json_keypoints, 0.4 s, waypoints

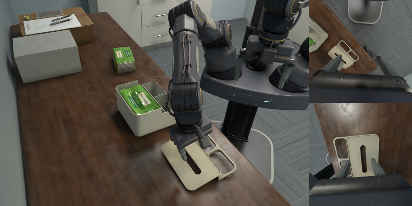R 605 -166 89, -17 16 -97, 68 -69 -23, 61. L 445 -30 277, 0 0 -100, 0 100 0, 110. Camera 1136 -117 685, -74 -25 -62, -32 95 1
{"right": {"points": [624.5, -185.7, 205.9, 577.0, -138.3, 98.5, 632.3, -194.6, 79.8]}, "left": {"points": [445.3, -30.1, 397.2, 445.0, 35.0, 277.2, 445.1, -95.0, 277.1]}}

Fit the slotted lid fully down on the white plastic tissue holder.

{"right": {"points": [591.4, -185.3, 204.4, 544.1, -137.6, 96.9, 599.4, -193.9, 78.2]}, "left": {"points": [444.9, -30.0, 397.3, 444.7, 35.0, 277.3, 444.8, -95.0, 277.3]}}
